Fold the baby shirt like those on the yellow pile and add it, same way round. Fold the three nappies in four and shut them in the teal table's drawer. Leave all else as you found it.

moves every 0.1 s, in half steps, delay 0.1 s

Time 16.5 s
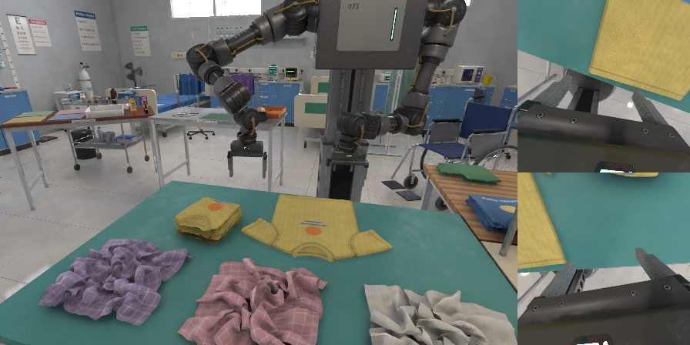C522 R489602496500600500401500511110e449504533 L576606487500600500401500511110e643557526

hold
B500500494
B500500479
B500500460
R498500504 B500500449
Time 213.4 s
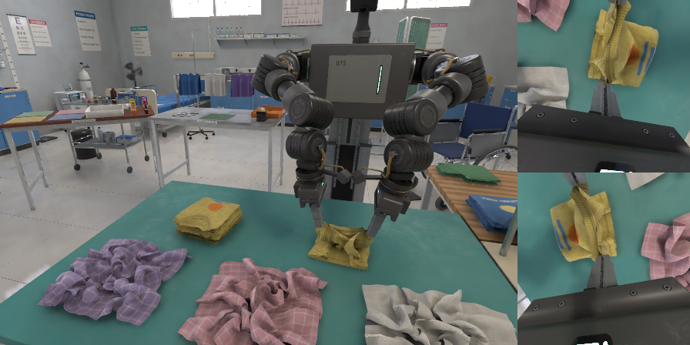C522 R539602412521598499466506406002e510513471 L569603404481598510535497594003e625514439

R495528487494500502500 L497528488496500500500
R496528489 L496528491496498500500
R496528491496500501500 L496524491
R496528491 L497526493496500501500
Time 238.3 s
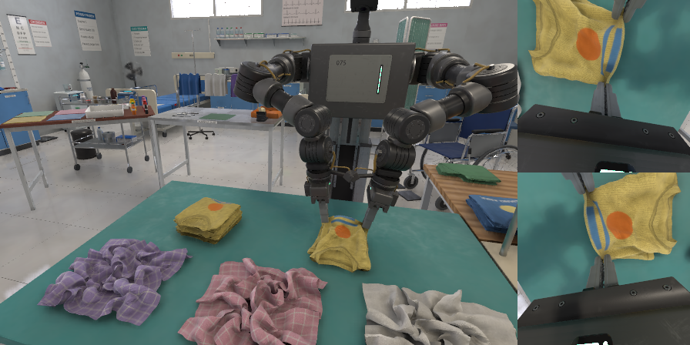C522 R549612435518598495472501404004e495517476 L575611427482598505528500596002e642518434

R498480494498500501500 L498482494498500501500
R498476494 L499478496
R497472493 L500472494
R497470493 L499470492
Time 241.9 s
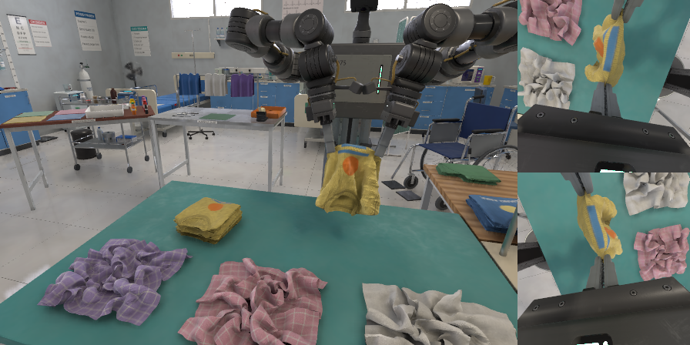C522 R546556428521597484471490405004e489482483 L573556420474596497527511596002e651483437

hold
hold
hold
hold
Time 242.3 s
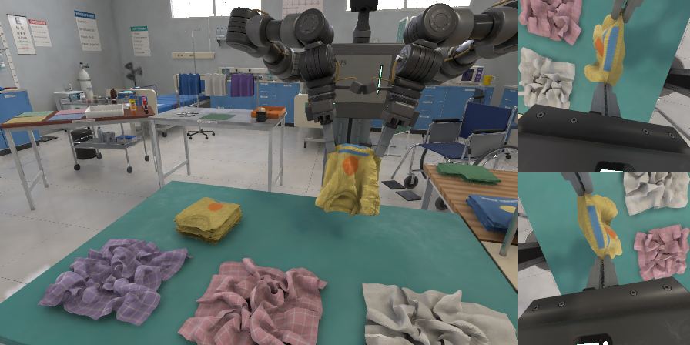C522 R546556428521597484471490405004e490482483 L573556420474596497527511596002e651483437

hold
hold
hold
B500500498
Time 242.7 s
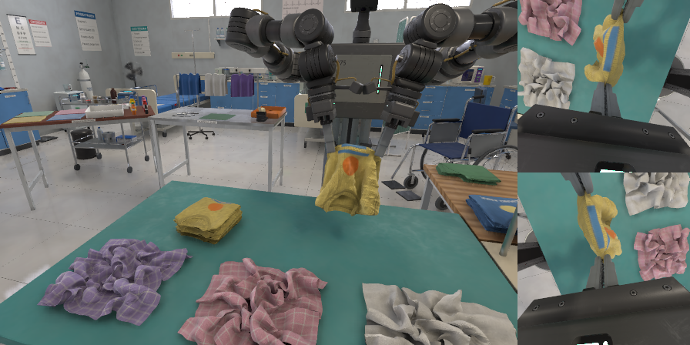C522 R546556428521597484471490405004e490482483 L573556420474596497527511596002e651483437

B500500492
B500500482
B500500471
R494500502 B500500461
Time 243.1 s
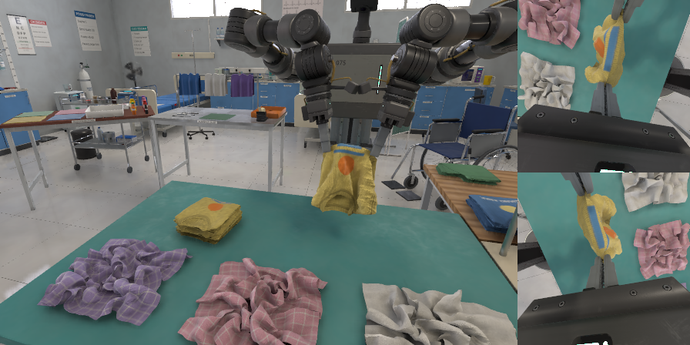C522 R543556429520597483468490406004e488482485 L569556421474596498530511595002e648483436

L495500502 B500500452
B500500444
B500500437
R499498503 L498498501 B500500431
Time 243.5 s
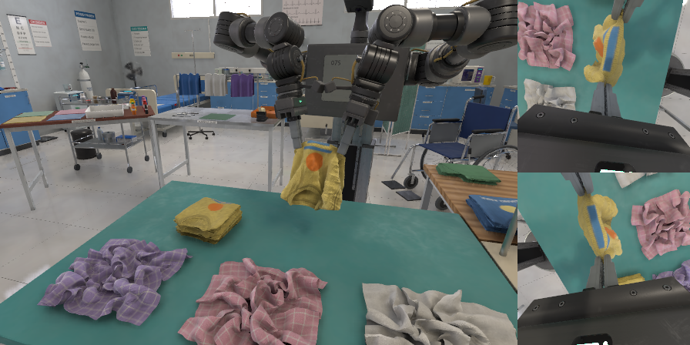C522 R524557439518597481455490411004e479482500 L549557427474596501543511590002e631483431

B500500425
B500500421
B500500416
R499500501500502500500 B500500415
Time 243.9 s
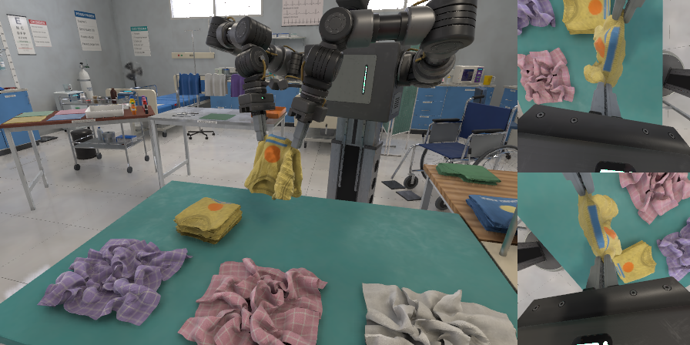C522 R499556458513597477437490423004e468482527 L521556441475596507561511578002e603483427

B500500413
B500500415
R502498501 B500500415
B500500417
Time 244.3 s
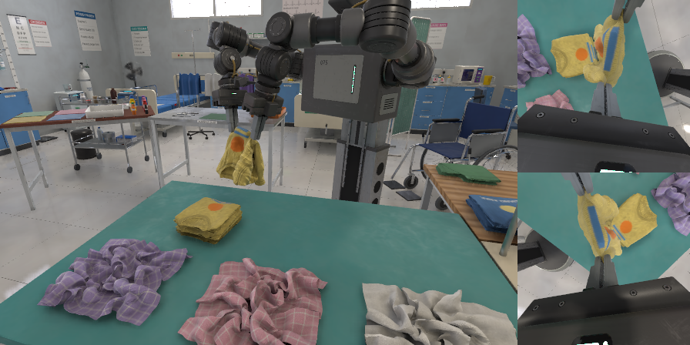C522 R477557486507597475420490441004e464482560 L494556464477596513579511561002e570483430

B500500420
B500500427
B500500431
B500500438
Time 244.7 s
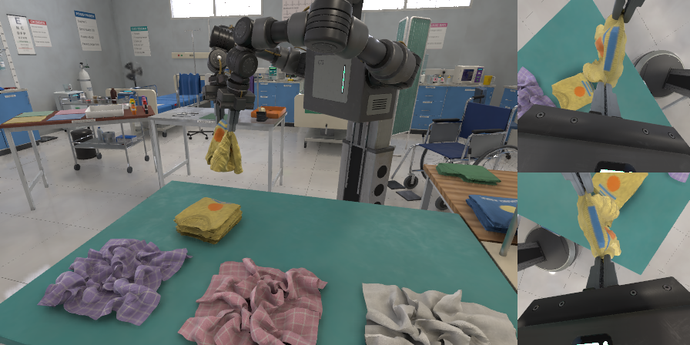C522 R463556515501597474409490460004e467482591 L474556490481597518590511542002e541483441

B500500446
R501500498 L502500499 B500500455
B500500464
R501500496 B500500474
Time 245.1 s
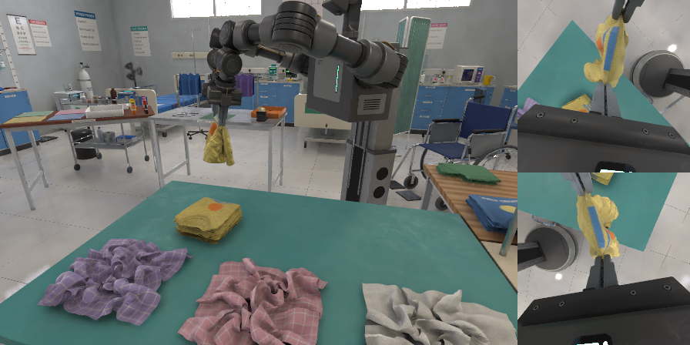C522 R457556536497596474404490475003e473482612 L465556509483597520595511528002e522483452

B500500483
R503498494 L503500494
B507500498
B520500501
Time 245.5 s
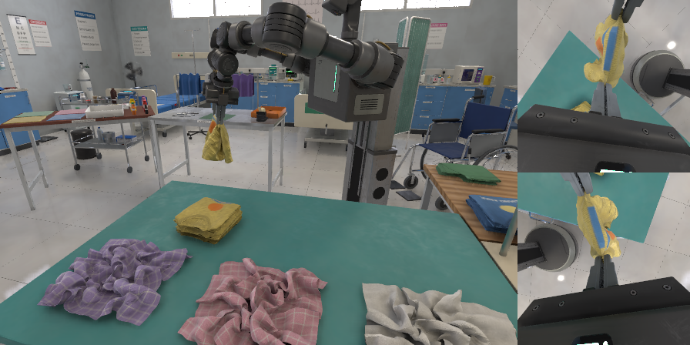C522 R457556542496597474403490479003e476482618 L463556515484596521596511524002e516483456

R496502497 L496500499 B534500501
B546500501
B555500501
B561500501
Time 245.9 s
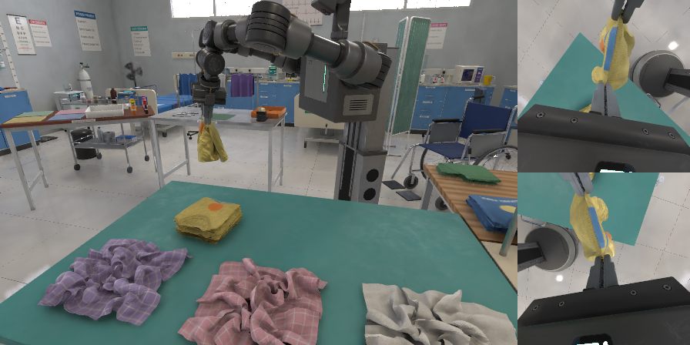C522 R443556538496597474403490478003e464482615 L449556511484596521596511524002e505483452

B562500501
B558500500
B552500500
L504498501 B543500500
